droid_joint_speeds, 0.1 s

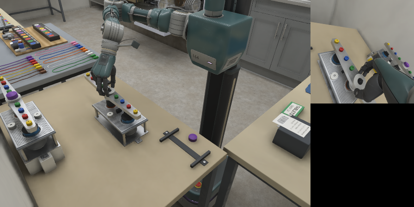R joints 101 65 -96 126 74 -61 36, 481 -142 953, 1 -3 -100, 87 49 -1, 42, tips 15 15 124, 24 72 126, 7 72 125, -10 42 59, -21 41 53. Torso joints 616. Base. Camera 834 558 1458, -52 -61 -60, -76 65 -1

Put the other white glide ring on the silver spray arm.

[0.01, 0.00, 0.01, 0.00, 0.01, -0.01, 0.00, 0.58, 0.000, -0.025, 0.000, 0.000, 0.015, 0.004, 0.000, 0.023, 0.008, 0.000, 0.000, 0.000, 0.000, 0.000, 0.000, 0.000, 0.000, 0.000, 0.00]
